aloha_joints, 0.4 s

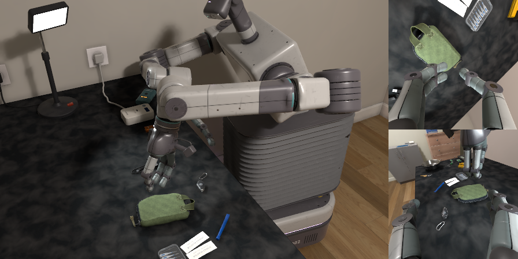R joints 107 -1 -70 88 -114 42 -78, 552 353 123, 19 91 -38, 97 -22 -3, 126, tips 0 -75 146, 12 74 147, -12 74 147. L joints 17 121 16 94 -73 75 55, 668 474 116, 28 15 -95, 70 65 31, 22, tips 0 21 146, 12 -19 147, -12 -19 147. Torso joints 16. Camera 787 1168 765, -25 -78 -57, -95 31 0
[0.303, 2.104, 0.276, 1.644, -1.267, 1.310, 0.967, 0.18, 0.000, 0.021, 0.146, 0.012, -0.019, 0.147, -0.012, -0.019, 0.147, 1.868, -0.021, -1.228, 1.543, -1.990, 0.727, -1.359, 1.00, 0.000, -0.075, 0.146, 0.012, 0.074, 0.147, -0.012, 0.074, 0.147, 0.016]

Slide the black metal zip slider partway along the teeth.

[0.083, 2.229, 0.332, 1.468, -1.092, 1.290, 1.168, 0.18, 0.000, 0.020, 0.146, 0.012, -0.019, 0.147, -0.012, -0.019, 0.147, 1.854, -0.119, -1.259, 1.445, -2.051, 0.684, -1.338, 1.00, 0.000, -0.075, 0.146, 0.012, 0.074, 0.147, -0.012, 0.074, 0.147, 0.016]
